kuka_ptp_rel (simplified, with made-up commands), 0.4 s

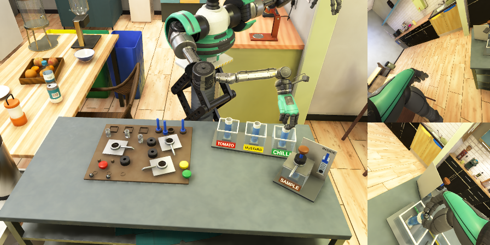R joints 77 24 -78 80 38 -89 83, 604 -102 145, 0 -1 -100, 87 -49 0, 14, tips 15 30 125, 23 60 125, 6 59 125, -10 43 56, -22 42 51. L joints 109 86 -60 108 92 -100 22, 381 399 464, 0 0 -100, -100 0 0, 96, tips 15 12 123, 21 -106 124, 4 -106 125, -13 -107 122, -28 -104 102. Torso joints 337. Base. Camera 1083 -1080 985, -59 49 -64, 65 76 -1

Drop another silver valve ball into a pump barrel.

R: PTP_REL {A1 -0.12, A2 2.18, A3 0.55, A4 2.16, A5 0.28, A6 -0.63, A7 -0.05}
R: GRIP(37.6)
R: SET_thumb({thumb_x -0.4, thumb_y -11.1, thumb_z 0.2})
R: SET_index({index_x -0.2, index_y 13.0, index_z -0.1})
R: SET_middle({middle_x 0.0, middle_y 13.4, middle_z 0.0})
R: SET_ring({ring_x 0.3, ring_y -2.6, ring_z 6.5})
R: SET_little({little_x 0.5, little_y -2.2, little_z 5.2})
L: PTP_REL {A1 0.03, A2 -0.05, A3 0.02, A4 0.05, A5 -0.01, A6 -0.05, A7 0.08}
